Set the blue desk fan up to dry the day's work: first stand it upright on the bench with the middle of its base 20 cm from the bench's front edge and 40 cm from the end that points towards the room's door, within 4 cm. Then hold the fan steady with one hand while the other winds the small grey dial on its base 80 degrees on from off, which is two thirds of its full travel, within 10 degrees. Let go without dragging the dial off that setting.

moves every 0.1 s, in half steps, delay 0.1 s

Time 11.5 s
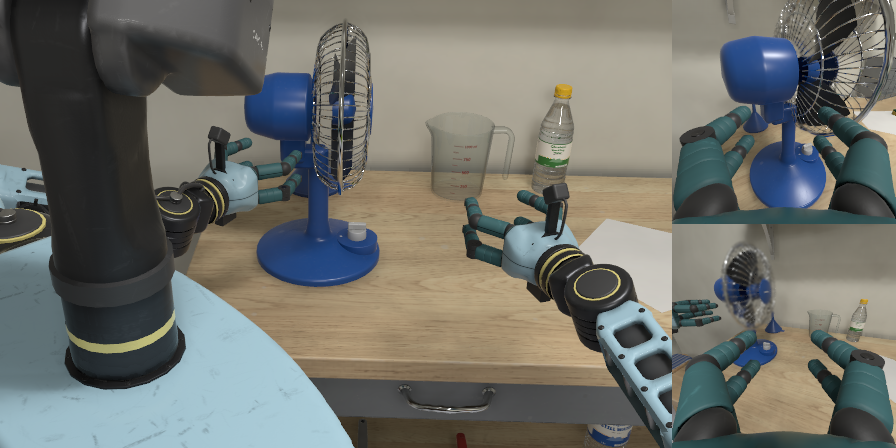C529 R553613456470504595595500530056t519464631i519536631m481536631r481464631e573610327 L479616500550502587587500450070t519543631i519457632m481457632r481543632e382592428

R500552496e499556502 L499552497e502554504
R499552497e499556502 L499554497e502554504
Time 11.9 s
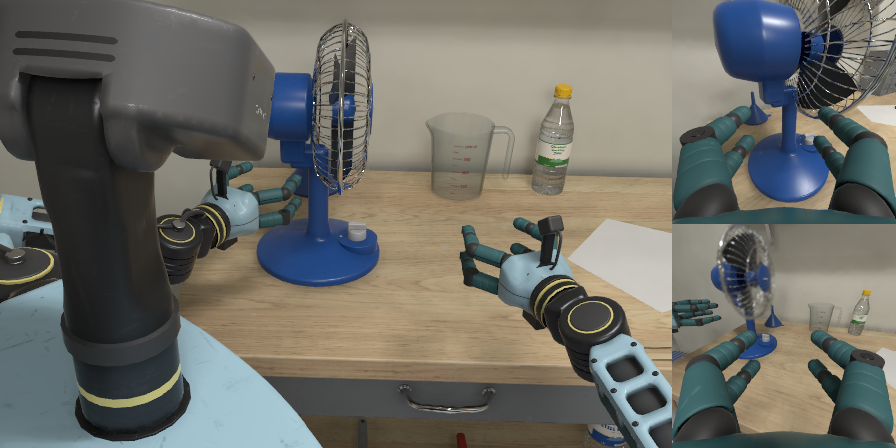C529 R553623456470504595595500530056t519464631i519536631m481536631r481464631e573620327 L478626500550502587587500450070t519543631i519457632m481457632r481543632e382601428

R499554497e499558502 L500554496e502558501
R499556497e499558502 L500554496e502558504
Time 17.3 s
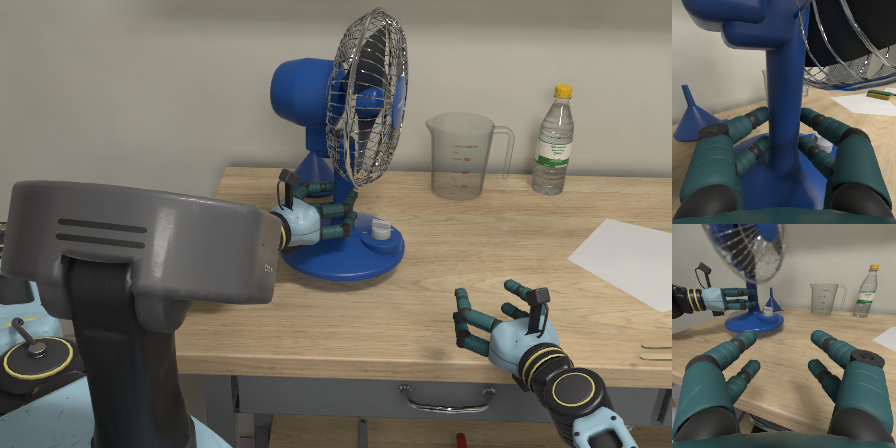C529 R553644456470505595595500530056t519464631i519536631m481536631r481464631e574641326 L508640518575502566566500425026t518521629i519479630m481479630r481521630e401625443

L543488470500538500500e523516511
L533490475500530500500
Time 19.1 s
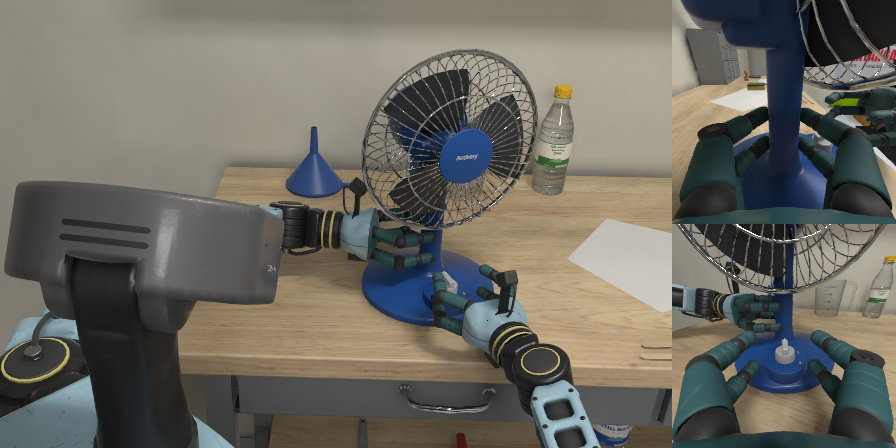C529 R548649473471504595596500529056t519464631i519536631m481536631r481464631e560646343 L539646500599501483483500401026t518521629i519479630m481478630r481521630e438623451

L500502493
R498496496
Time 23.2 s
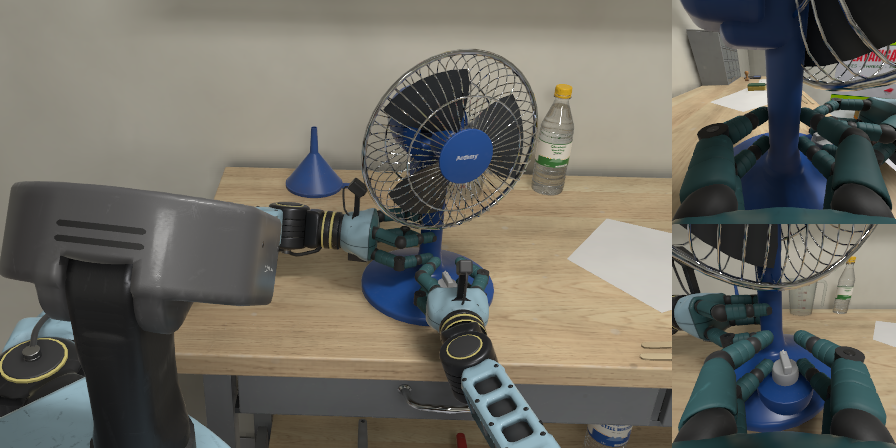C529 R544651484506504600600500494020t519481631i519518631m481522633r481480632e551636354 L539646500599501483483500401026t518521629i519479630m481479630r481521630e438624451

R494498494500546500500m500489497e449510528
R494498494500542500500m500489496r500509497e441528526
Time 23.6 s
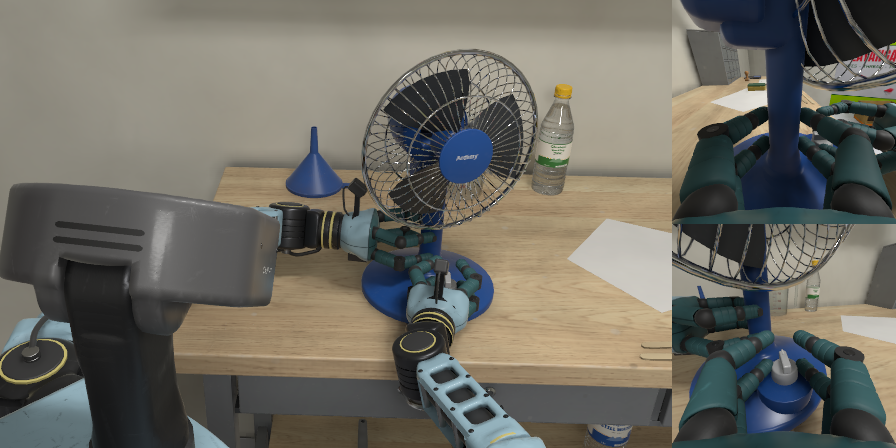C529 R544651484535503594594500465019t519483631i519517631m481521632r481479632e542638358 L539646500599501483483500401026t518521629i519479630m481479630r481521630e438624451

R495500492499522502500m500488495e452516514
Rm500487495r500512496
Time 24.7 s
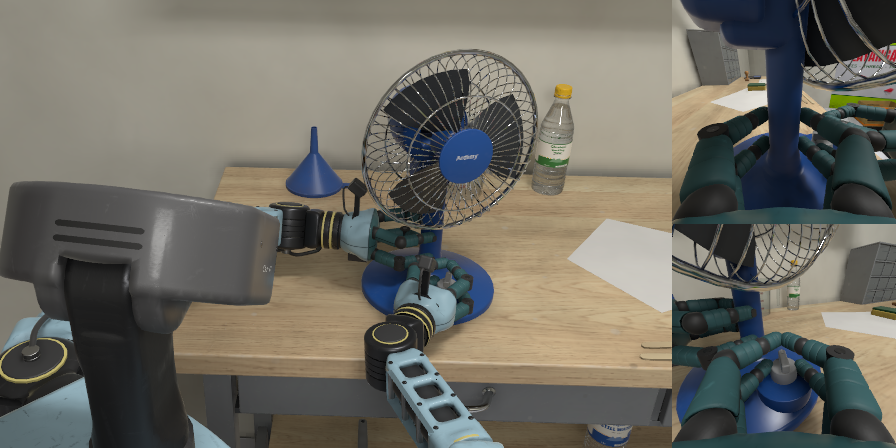C529 R544652484544504590590500456000t519493627i519503626m481519632r481480632e537640360 L539646500599501483483500401026t518521629i519479630m481479630r481521630e438624451

Rt500487503i500513503m500495497r500506497
Rt500477504i500528505m500510499r500491499
Rt500478503i500528505m500512499r500489499
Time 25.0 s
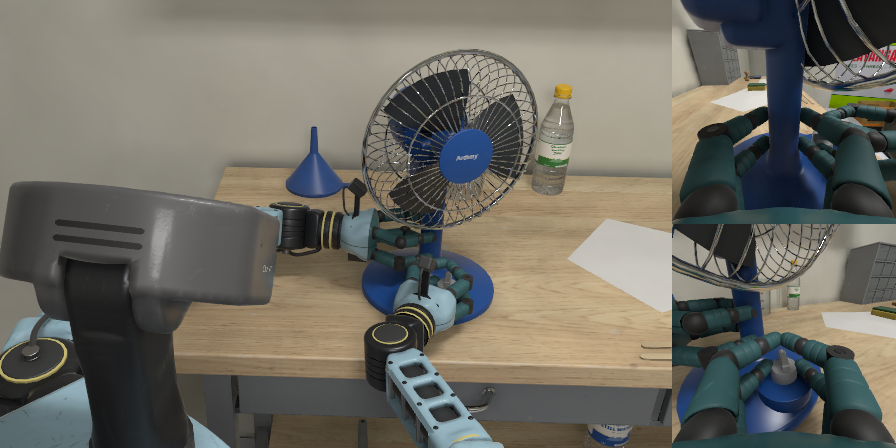C529 R544652484544504590590500456005t519486629i519508627m481521631r481479632e537640359 L539646500599501483483500401026t518521629i519479630m481479630r481521630e438624451

R499498495m500512499r500488499
Rm500506500r500494500
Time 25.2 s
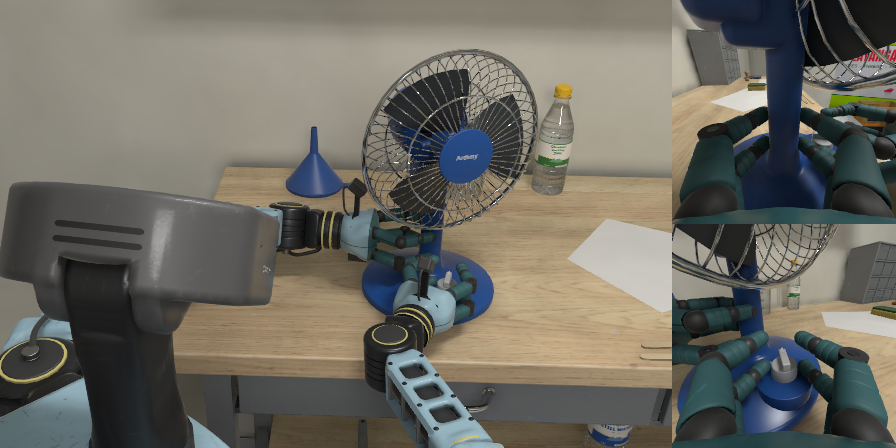C529 R544652484544504590590500456043t519469631i519529631m481530631r481470631e537640359 L539646500599501483483500401026t518521629i519479630m481478630r481521630e438624451

Rt500499500m500502500r500498500
R500498496500498500500t500496500i500505500m500504500r500496500
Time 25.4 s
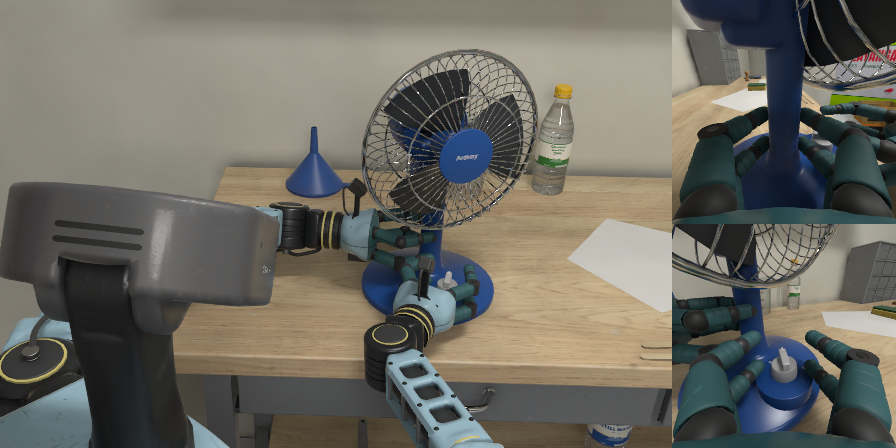C529 R544652484544504590590500456047t519468631i519531631m481532631r481468631e537640359 L539646500599501483483500401026t518521629i519479630m481479630r481521630e438624451

R500498496500486500500r500496500
R503498495500472500500e538514483
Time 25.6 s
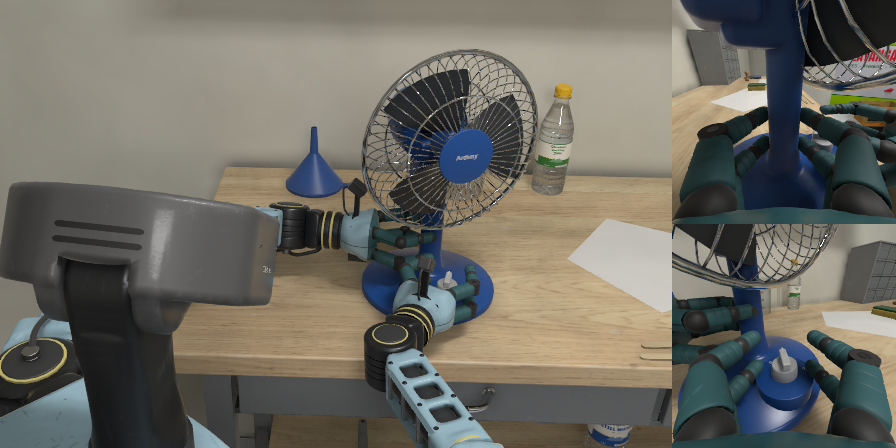C529 R544652484543504590590500457051t519466631i519533631m481533631r481467631e538640359 L539646500599501483483500401026t518521629i519479630m481479630r481521630e438624451

R506496494500462500500
R509496493501458498500
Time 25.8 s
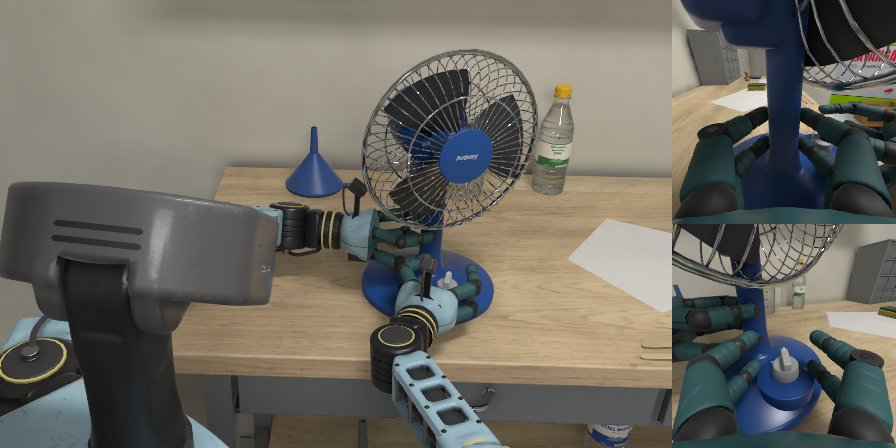C529 R544652484532505595595500468054t519465631i519535631m481535631r481465631e543642357 L539646500599501483483500401026t518521629i519479630m481479630r481521630e438624451

R507496492501456498500
R506496494501456498500
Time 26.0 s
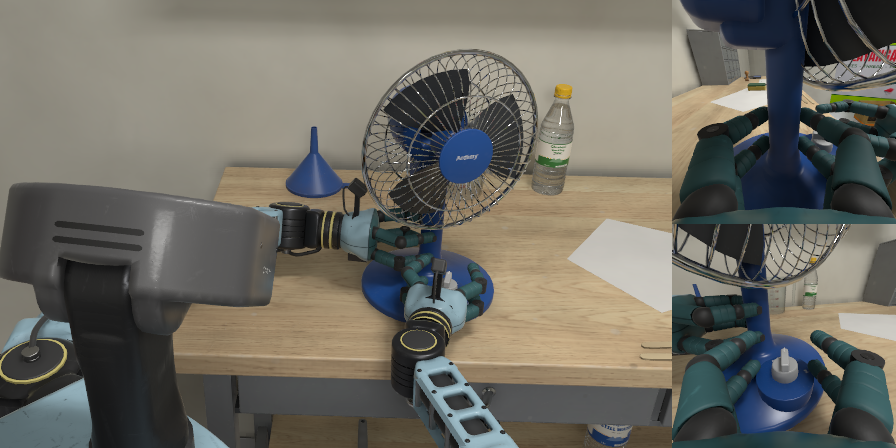C529 R544652484523504597597500477055t519464631i519535631m481535631r481464631e547642354 L539646500599501483483500401026t518521629i519479630m481479630r481521630e438624451

R506496494502454501500
R506494494502454501500
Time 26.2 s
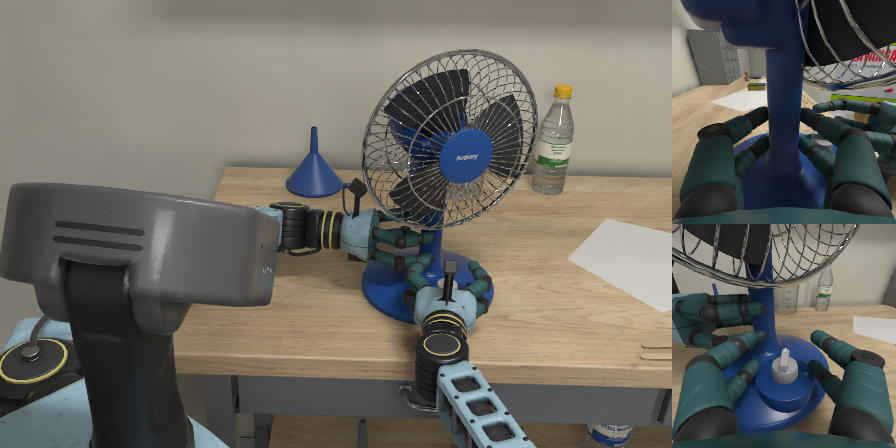C529 R544652484510504599599499490055t519464631i519535631m481536630r481464631e550642353 L539646500599501483483500401026t518521629i519479630m481479630r481521630e438624451

R508498495500456500500
R508498495498458499500e472514512
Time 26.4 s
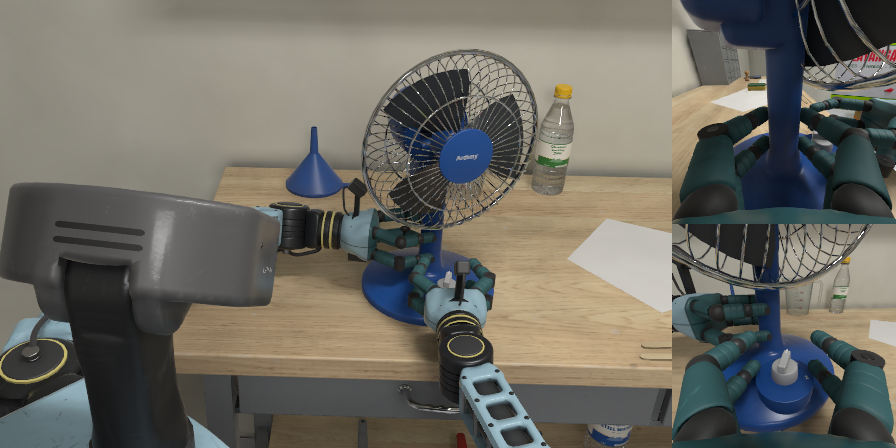C529 R545651484496504600600500504055t519464631i519536631m481536630r481464631e550643352 L539646500599501483483500401026t518521629i519479630m481479630r481521630e438624451

R506500494498462499500
R505504491498468499500
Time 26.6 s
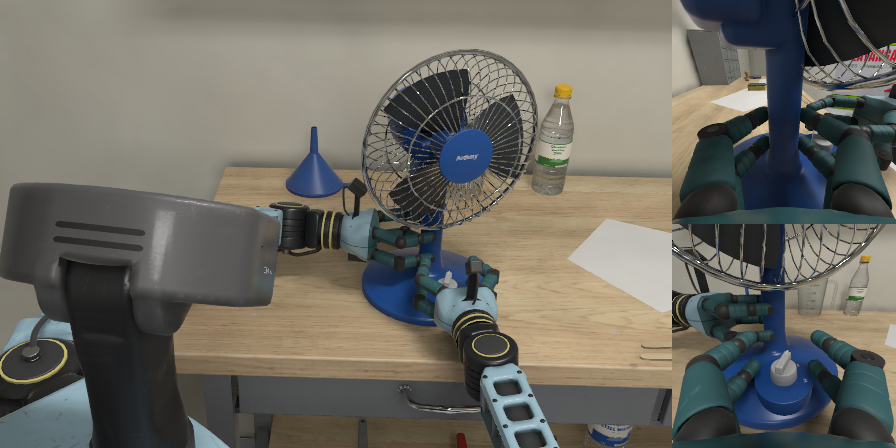C529 R545651484484504599599499516055t519464631i519536631m481536630r481464631e548644353 L539646500599501483483500401026t518521629i519479630m481478630r481521630e438624451

R501502491500478500500
hold
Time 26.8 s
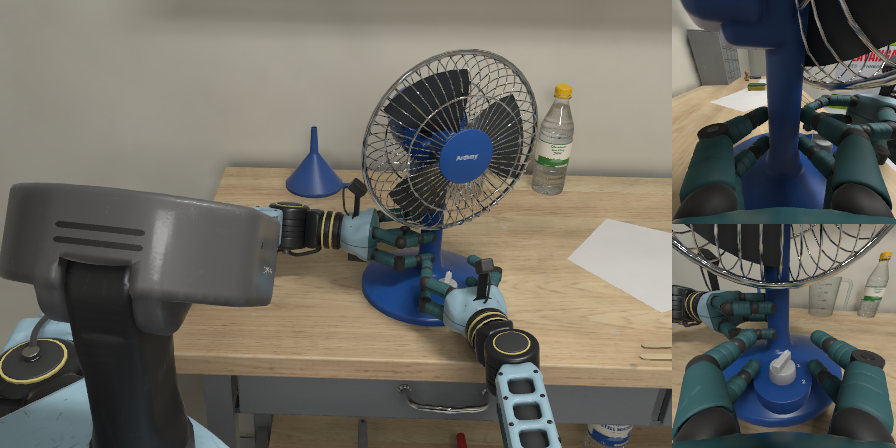C529 R545652484475505597597499525055t519464631i519536631m481536630r481464631e545643355 L539646500599501483483500401026t518521629i519479630m481479630r481521630e438624451

hold
Rt500506500i500494500m500494500r500506500
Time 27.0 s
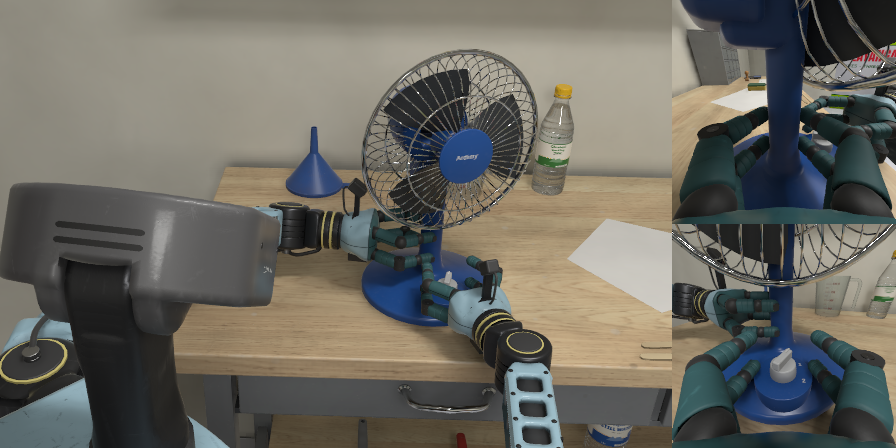C529 R545652484472505596596499528055t519464631i519536631m481536630r481464631e544642356 L539646500599501483483500401026t518521629i519479630m481479630r481521630e438624451

Rt500512500i500488500m500488500r500512500
Rt500512500i500488500m500488500r500512500
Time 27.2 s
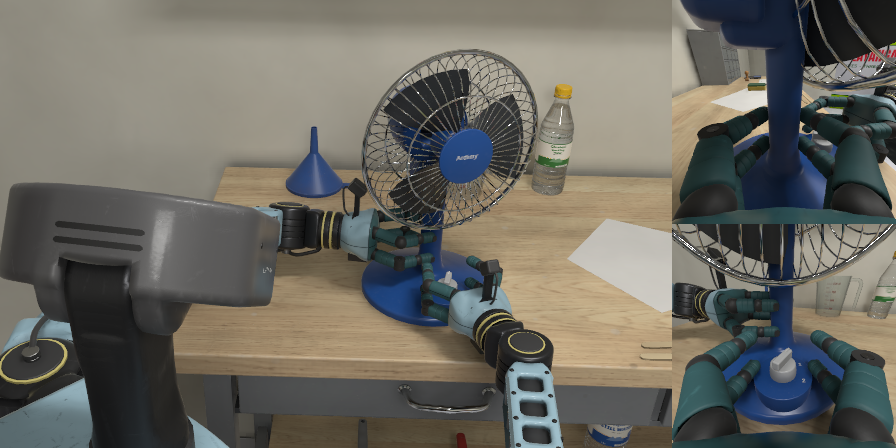C529 R545652484472505596596499528045t519470631i519531631m481531631r481469631e544642356 L539646500599501483483500401026t518521629i519479630m481479630r481521630e438624451

Rt500512500i500488500m500489500r500512500
Rt500502500i500496500m500497500r500504499
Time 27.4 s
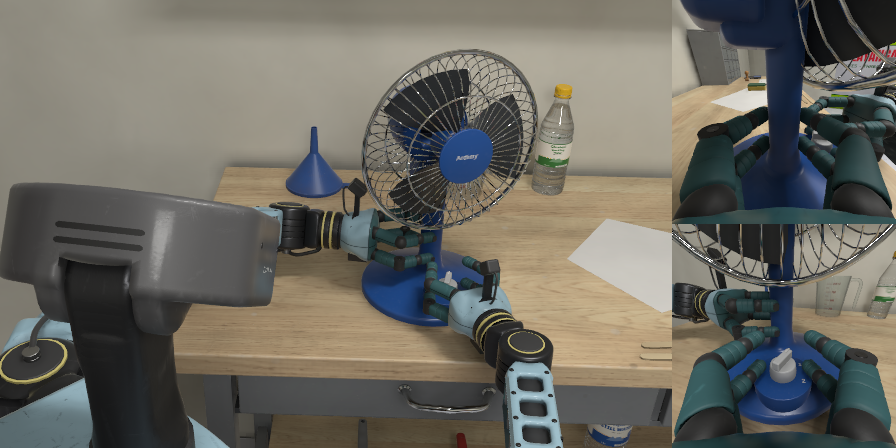C529 R545652484472505596596499528030t519478631i519524631m481524631r481476631e544642356 L539646500599501483483500401026t518521629i519479630m481479630r481521630e438624451

Rt500511497i500483495m500483495r500518494
Rt500519492i500470486m500470486r500532485
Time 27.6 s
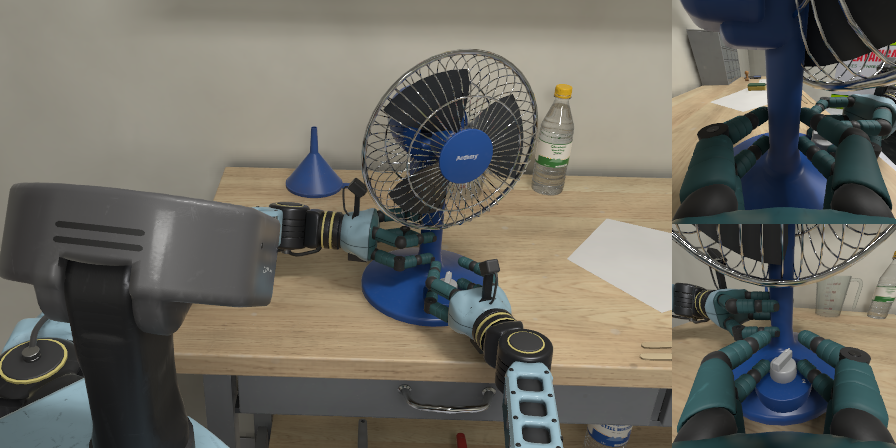C529 R545652484472505596596499528026t519479631i519521631m481522631r481477631e544642356 L539646500599501483483500401026t518521629i519479630m481479630r481521630e438624451

R500496493t500525487i500463477m500462477r500540476
Rt500517491i500475484
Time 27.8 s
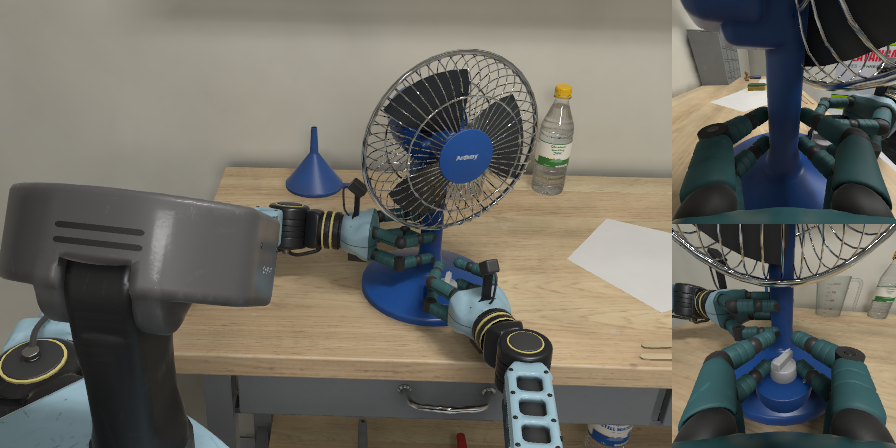C529 R545652484472505596596499528000t519492626i519504624m481519630r481479630e544642356 L539646500599501483483500401026t518521629i519479630m481479630r481521630e438624451

Rt500508496i500488492m500468482r500535481
Rt500502499i500496498m500476489r500527488
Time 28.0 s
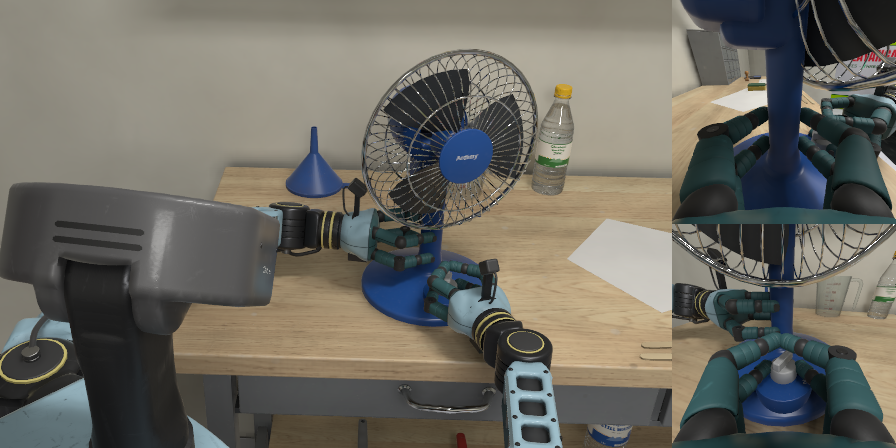C529 R545652484472505596596499528000t519492626i519503623m481519630r481479630e544642356 L539646500599501483483500401026t518521629i519479630m481479630r481521630e438624451

Rt500495502i500505503m500485495r500518494
Rt500489504i500514506m500495499r500508498
Rt500487504i500518506m500501500r500502499
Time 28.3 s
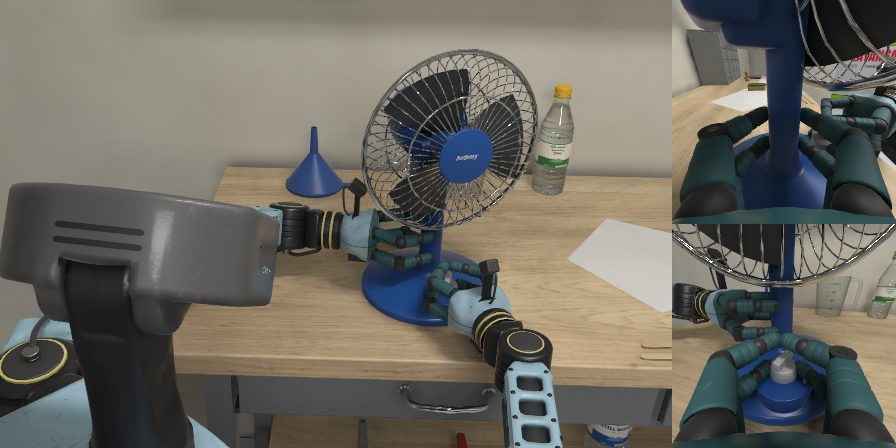C529 R545652484472505596596499528004t519487628i519507626m481520630r481479631e544642356 L539646500599501483483500401026t518521629i519479630m481478630r481521630e438624451

Rt500499500i500503500m500487495r500515494
Rt500514494i500482490m500472487r500530486
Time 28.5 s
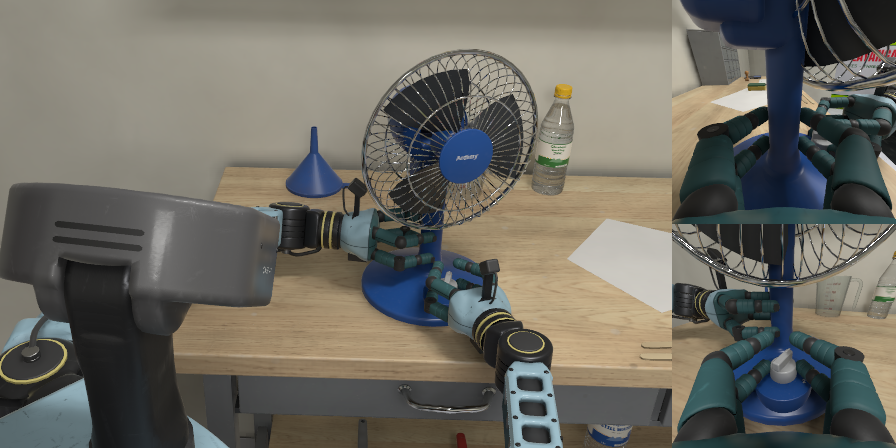C529 R545652484472505596596499528019t519481629i519516629m481520630r481478631e544642356 L539646500599501483483500401026t518521629i519479630m481479630r481521630e438624451

Rt500523488i500468480m500462478r500540476
Rt500517491i500475484
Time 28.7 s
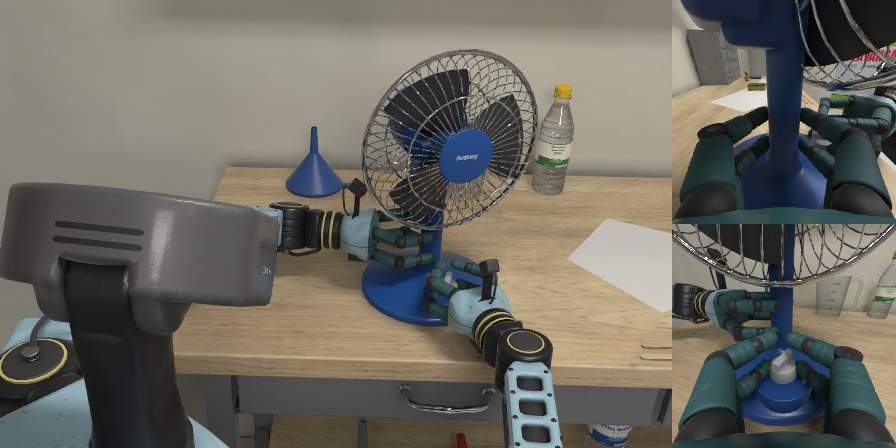C529 R545652484472505596596499528000t519492625i519502623m481519630r481479630e544642356 L539646500599501483483500401026t518521629i519479630m481479630r481521630e438624451

Rt500508496i500487493m500466481r500536480
Rt500502499i500496498m500474488r500529487
Rt500496502i500504502m500483493r500520492
Rt500490504i500513505m500493498r500510497
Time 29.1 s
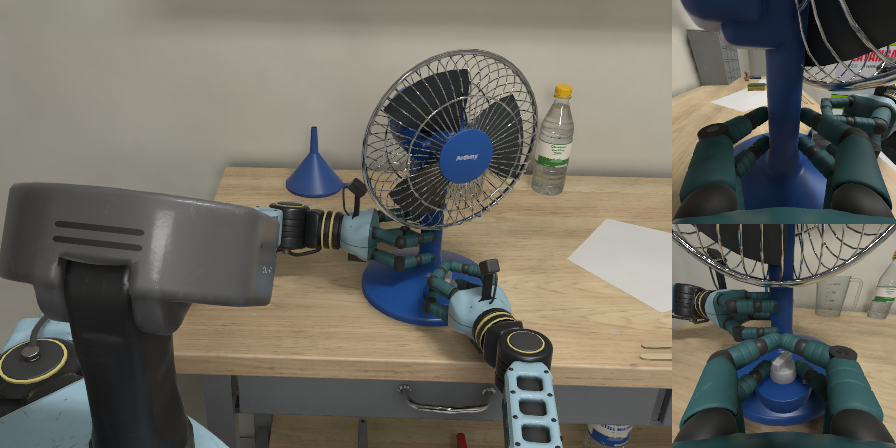C529 R545652484472505596596499528000t519490626i519503623m481519630r481479630e544642356 L539646500599501483483500401026t518521629i519479630m481479630r481521630e438624451

Rt500487505i500519507m500501500r500502500
Rt500499500i500502501m500485495r500518494
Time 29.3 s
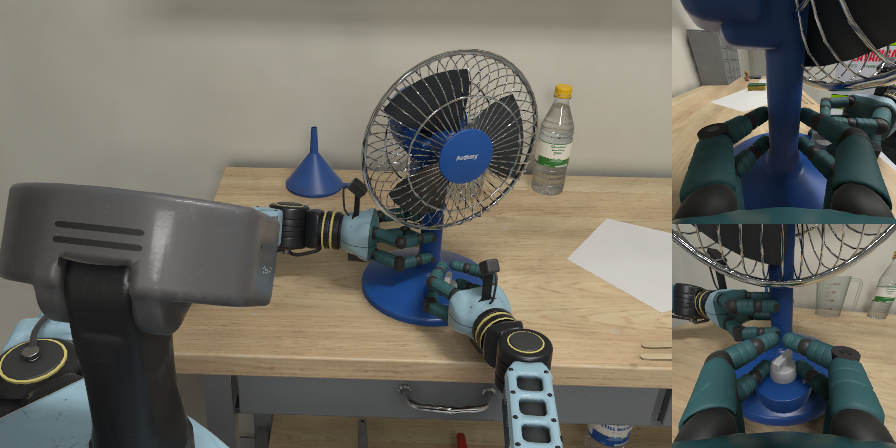C529 R545652484472505596596499528014t519483629i519512627m481520630r481478631e544642356 L539646500599501483483500401026t518521629i519479630m481478630r481521630e438624451

Rt500515493i500480489m500470485r500533484
Rt500523488i500469480m500462477r500540476
